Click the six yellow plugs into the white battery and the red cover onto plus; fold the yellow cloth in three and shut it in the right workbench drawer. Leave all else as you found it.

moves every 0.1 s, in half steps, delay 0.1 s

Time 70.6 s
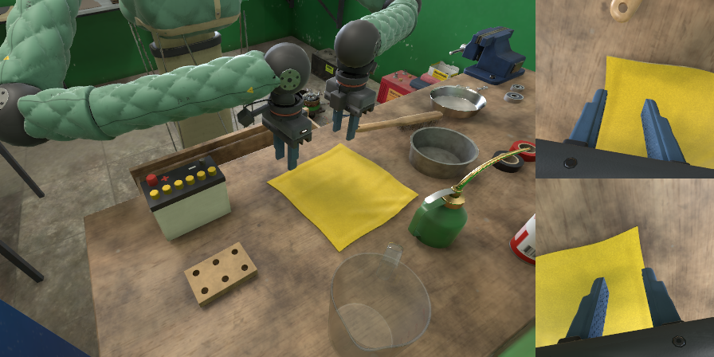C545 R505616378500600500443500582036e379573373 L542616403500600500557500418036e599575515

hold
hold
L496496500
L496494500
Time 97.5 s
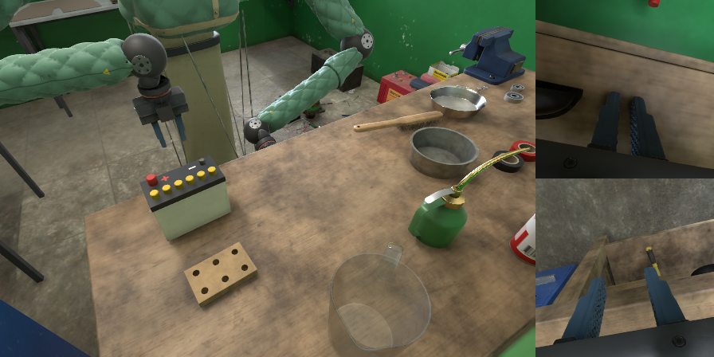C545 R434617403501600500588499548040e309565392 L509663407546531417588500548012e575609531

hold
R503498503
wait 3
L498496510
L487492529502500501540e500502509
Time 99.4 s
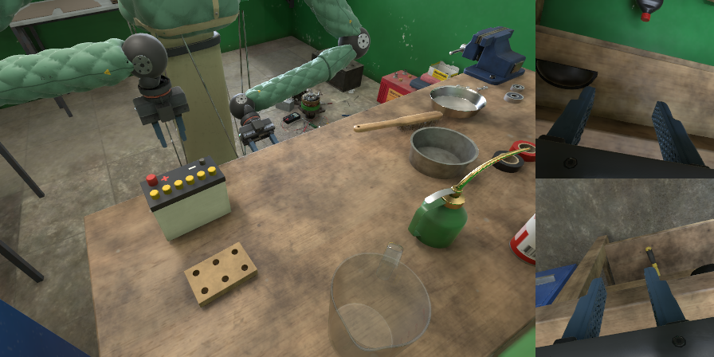C545 R434617403501600500588499548040e309565391 L495657431545537419588500548060e575611542

hold
hold
hold
hold
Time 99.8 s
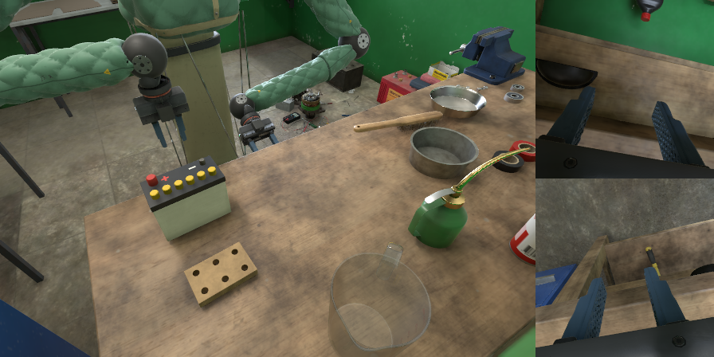C545 R434617403501600500588499548040e309565391 L495657431545537419588500548060e575611542

hold
hold
hold
hold
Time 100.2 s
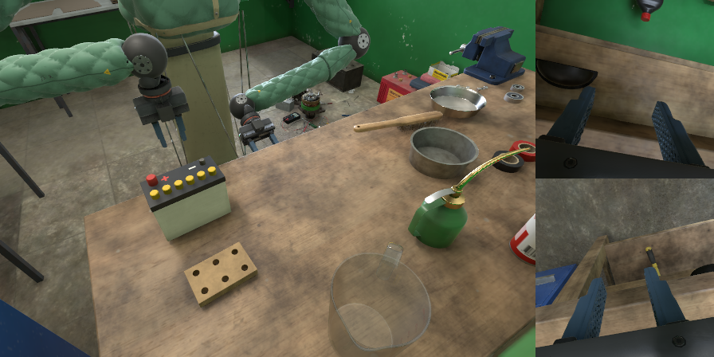C545 R434617403501600500588499548040e309565391 L495657431545537419588500548060e575611542

done
